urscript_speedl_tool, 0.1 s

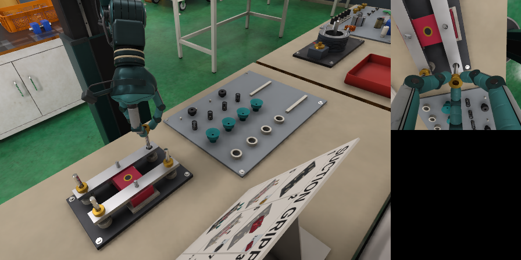R -144 380 456, 0 100 0, 0 0 100, 18, tips 0 -17 151, 15 9 151, -15 9 152. Base. Camera 1350, -4 66 75, 100 6 0

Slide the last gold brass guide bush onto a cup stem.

speedl(in_tool([0.000, 0.000, 0.057, 0.00, 0.00, 0.00]), a=5)
rq_move(250)
set_thumb([0.000, 0.000, 0.000])
set_index([0.000, 0.000, 0.000])
set_middle([0.000, 0.000, 0.000])
set_base([0.000, 0.000, 0.00])
